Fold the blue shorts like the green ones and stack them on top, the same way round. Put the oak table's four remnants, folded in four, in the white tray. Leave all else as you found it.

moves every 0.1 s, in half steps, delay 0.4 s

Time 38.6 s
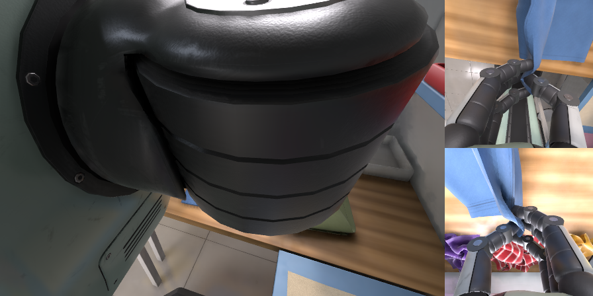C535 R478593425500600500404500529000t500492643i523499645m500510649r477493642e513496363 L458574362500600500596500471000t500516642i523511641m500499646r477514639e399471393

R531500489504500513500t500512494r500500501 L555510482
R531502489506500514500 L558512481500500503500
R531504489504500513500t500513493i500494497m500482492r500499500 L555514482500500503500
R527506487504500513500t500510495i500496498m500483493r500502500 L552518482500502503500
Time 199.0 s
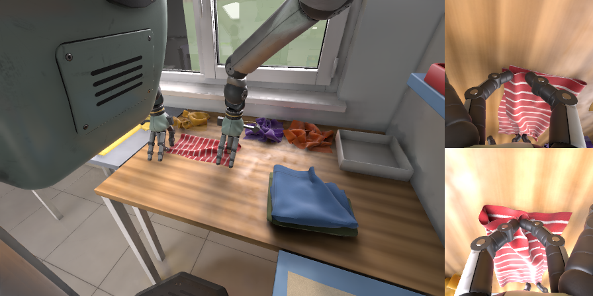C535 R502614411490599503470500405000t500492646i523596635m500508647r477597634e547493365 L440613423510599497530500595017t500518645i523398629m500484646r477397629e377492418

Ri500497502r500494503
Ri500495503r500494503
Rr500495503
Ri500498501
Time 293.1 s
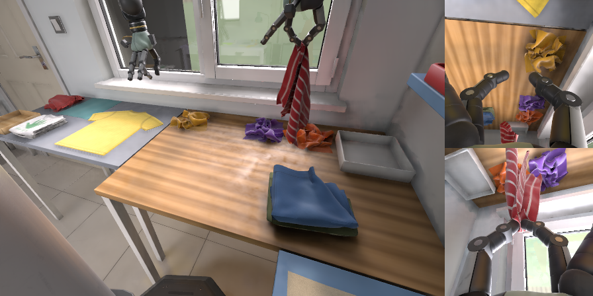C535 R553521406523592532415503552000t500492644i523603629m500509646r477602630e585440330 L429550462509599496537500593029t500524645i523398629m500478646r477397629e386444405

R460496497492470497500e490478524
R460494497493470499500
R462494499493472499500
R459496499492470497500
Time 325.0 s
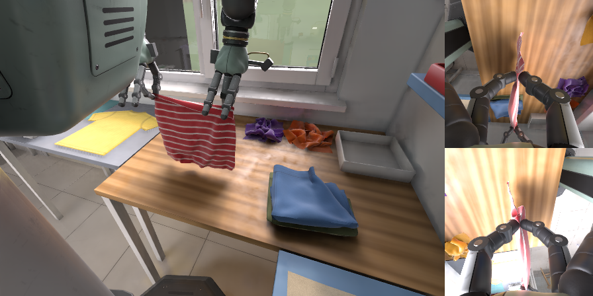C535 R501555379485599491465486407000t500492644i523603629m500509646r477602629e574460355 L446550399510599496536500593000t500508644i523398629m500491646r477397629e370453403

R523528559510502496500 L521532564506500497500
R523528554510502496500 L520530559506500497500
R520530548510500496500 L518530555507498499500
R518530547510500496500 L518530552507498499500
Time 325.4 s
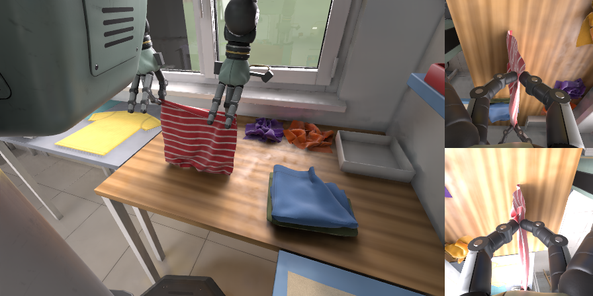C535 R503562385487599495465491407000t500492644i523603629m500509646r477602629e573464357 L449557406511599499536497593000t500508644i523398629m500491646r477397629e373457404

R517530545510502496500 L518530552506500497500e528518503
R518530544511502494500 L517532551506500497500e533516501
R517530545513502496500 L517530551506500497500e530522501
R518530544511502497500 L516530549506500497500
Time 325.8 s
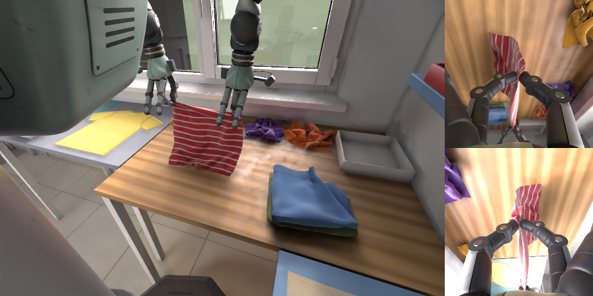C535 R508569398490599502464498407000t500492644i523603629m500509646r477602629e571466359 L454564420512599502536494593000t500508644i523398629m500491646r477397629e379462405

R518526541510500496500 L516526547
R516524538510500496500 L514524545504498499500
R511520531510500496500e489504514 L511520534504498499500
R509514520507500496500e493502513 L507514524504500499500
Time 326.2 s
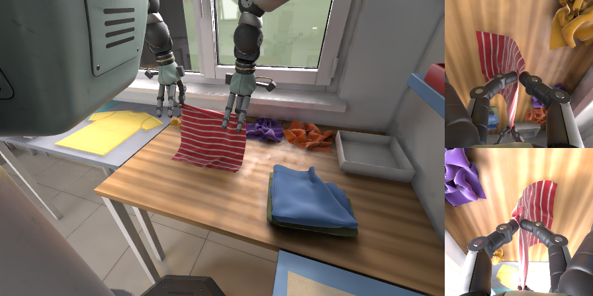C535 R512576408492599509463505407000t500492644i523603629m500509646r477602629e570469362 L459571431514599505536490593000t500508644i523398629m500491646r477397629e385466405

R504506510 L500506511504500499500
L497500503
R500498497
hold
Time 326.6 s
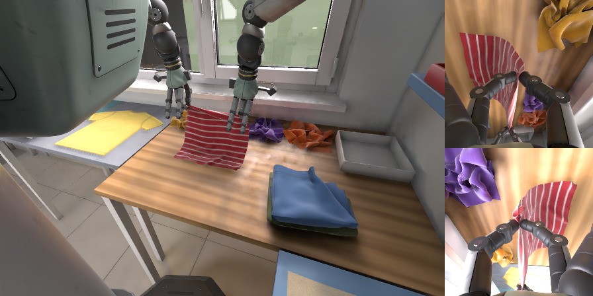C535 R515581416495599515463512408000t500492644i523603629m500509646r477602629e568471364 L462577440514599508535488593000t500508644i523398629m500491646r477397629e392471405

hold
hold
hold
hold
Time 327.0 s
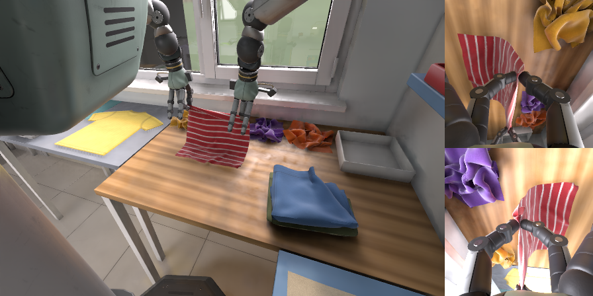C535 R516582418496599517463514408000t500492644i523603629m500509646r477602629e567471365 L463578442515598509535486593000t500508644i523398629m500491646r477397629e393472405

R500512500 L497510497499500501500
R500528500499500501500 L496522496
R500542500496500501500 L496534496496500501500
R499546499496500501500 L494538492496500501500
R497536492496500501500 L490534482496500501500
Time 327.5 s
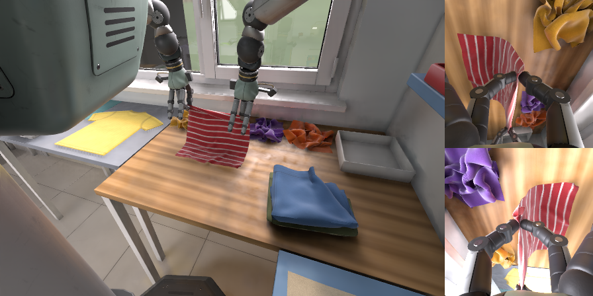C535 R516582418496598517463514408000t500492644i523603629m500509646r477602629e567471365 L463578442515598509535486593000t500508644i523398629m500491646r477397629e393472405

R493524479496500501500 L486526472496502501500
R487518467496500501500 L480522458496502501500
R484516459496500501500 L477520449496500501500
R484518459496500501500 L479522451496500501500
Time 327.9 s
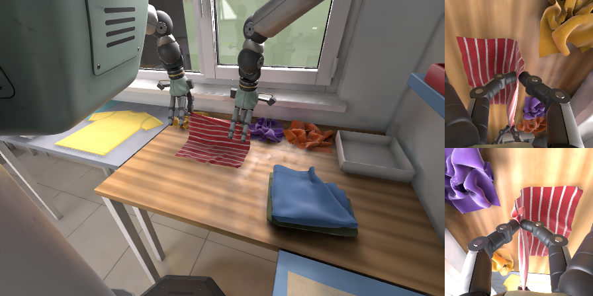C535 R516591418494599514463511408000t500492644i523603629m500509646r477602629e566475367 L462586441513599506535489593000t500508644i523398629m500491646r477397629e395477404

R487522462496498501500 L480528455494500503500
R487524465494498503500 L482530459494500503500
R487524467e496508504 L484530462496500501500
R487522467496500501500e494508506 L484532465496500501500
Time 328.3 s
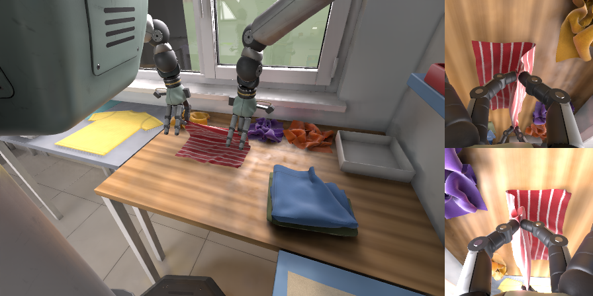C535 R513595411493599511463507408000t500492644i523603629m500509646r477602629e566478366 L459591432512599503536493593000t500508644i523398629m500491646r477397629e392479404

R487520470496500501500 L483534466496500501500
R489520472496500501500 L484532470496500501500
R491518477497500500500 L489530475
R493520482497500500500 L490528482497502500500
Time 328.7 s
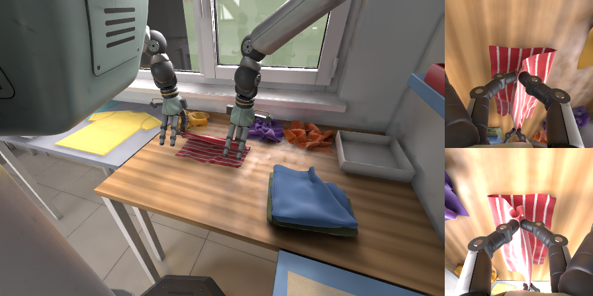C535 R511601404491599507463504407000t500492644i523603629m500509646r477602629e565481366 L456598423511599499536497593000t500508644i523398629m500491646r477397629e389483404

R496518487 L491526486
R497518494 L496520493500500500500
R500518500 L497518497
R503520506 L500516503
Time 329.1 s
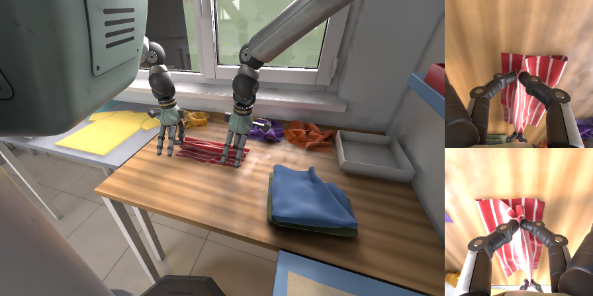C535 R509605399491599504463501407000t500492644i523603629m500509646r477602629e565484366 L453605417510599497537500593000t500508644i523398629m500491646r477397629e388488403

R503518508 L500512508
R504516510 L501508510
R503510508 L501504507
R503504506 L500502503
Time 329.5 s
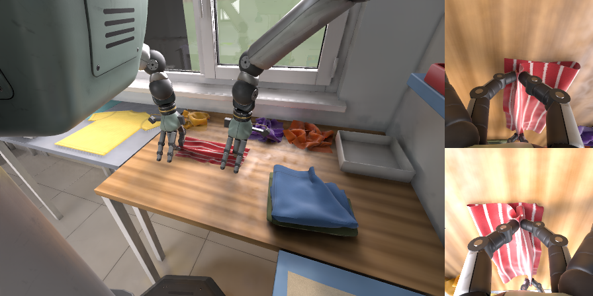C535 R508610398490599504463500407000t500492644i523603629m500509646r477602629e564486367 L453610416510599496537500593000t500508644i523398629m500491646r477397629e389492403

hold
hold
hold
hold
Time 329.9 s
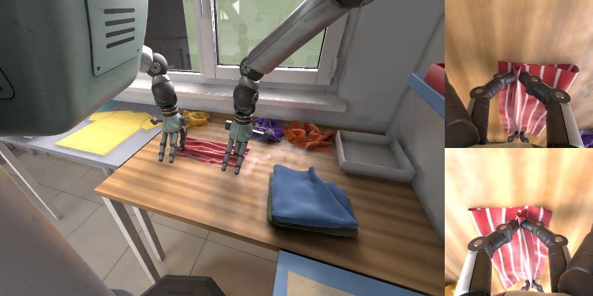C535 R509613400490599504463500407000t500492644i523603629m500509646r477602629e562489368 L453612418510599496537500593000t500508644i523398629m500491646r477397629e391493402

R501490499 L499488501
R501482499 L500478503e504482504
R501470501 L501464507
R501460504 L503454511503500500500
R504454513 L506448520504500499500
R509452523 L510444530504500499500
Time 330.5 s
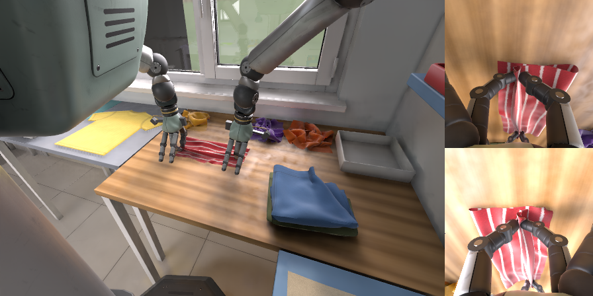C535 R509613401490599504463500407000t500492644i523603629m500509646r477602629e562488368 L454612419510599496537500593000t500508644i523398629m500491646r477397629e391493402

R513454530501500499500 L511446534506500497500
R513456535e500470506 L513448538506498497500
R513462535504500499500 L513454541506498497500
R513464538 L516456547508500497500
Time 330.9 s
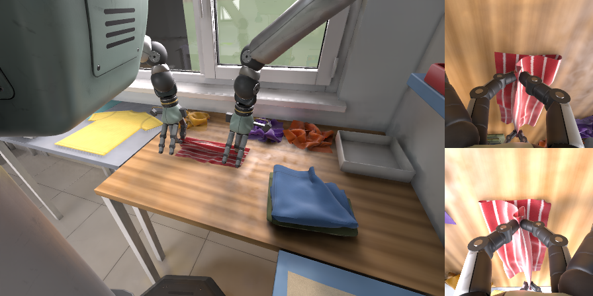C535 R510605402490599504463500407000t500492644i523603629m500509646r477602629e564484367 L455603422510599498537498593000t500508644i523398629m500491646r477397629e390487404

R516466541503500497500 L518460549510500496500
R518470544501500499500 L520466551510498496500
R516488541499500501500 L516484547
R513506535496500501500 L511504537504500499500
